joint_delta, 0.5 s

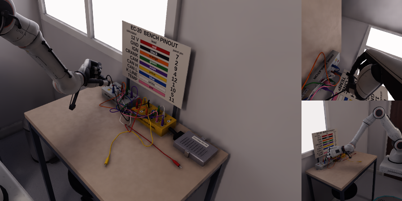R joints -23 31 117 11 -46 -65, 747 250 157, 90 -25 -36, 25 97 -3, 0, tips 25 54 154, 27 78 156, 9 64 88, -14 62 79, -31 59 72. Torso joints 582. Base. Camera 57 -570 778, 65 51 -57, 65 -76 6

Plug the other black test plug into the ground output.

R473626315618526416501t504524486i503478486m500500500r500500499l501500500 B500500500
